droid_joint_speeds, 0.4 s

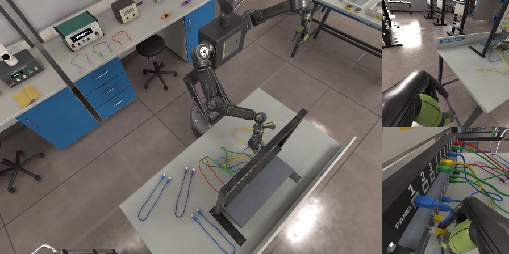R joints 47 20 -35 68 -9 -85 127, 677 -323 104, 63 1 -78, -5 -100 -5, 3, tips 14 32 124, 16 55 126, 6 46 63, -10 43 56, -22 42 51. L joints 127 16 110 104 -102 -104 -101, 328 419 288, -12 -64 -76, -99 17 2, 14, tips 15 -26 124, 15 -67 126, 7 -44 74, -10 -40 66, -21 -39 60. Torso joints 449. Base. Camera 810 -914 1322, -40 29 -87, 67 74 -6

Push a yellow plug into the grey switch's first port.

[0.03, -0.02, 0.00, -0.07, -0.01, 0.03, 0.00, 1.00, 0.000, 0.000, 0.000, 0.000, 0.000, 0.000, 0.000, 0.000, 0.000, 0.000, 0.000, 0.000, 0.000, 0.000, 0.000, 0.00, 0.00, 0.00, -0.01, 0.00, 0.00, 0.01, 0.85, 0.000, 0.000, 0.000, 0.000, 0.000, 0.000, 0.000, 0.000, 0.000, 0.000, 0.000, 0.000, 0.000, 0.000, 0.000, 0.000, 0.000, 0.000, 0.000]
